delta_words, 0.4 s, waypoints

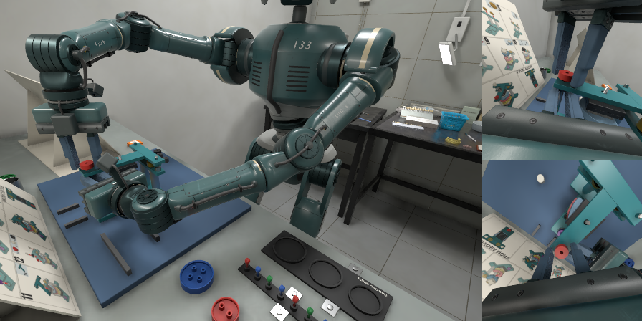R -316 247 453, 0 100 0, 99 0 16, 34. L -315 286 452, -83 5 56, 56 0 83, 13. Base. Camera 1249, 1 46 89, 100 -3 0

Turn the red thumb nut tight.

R right 0 ccw 53 L right 0 tipaway 0 close 13 B500500500
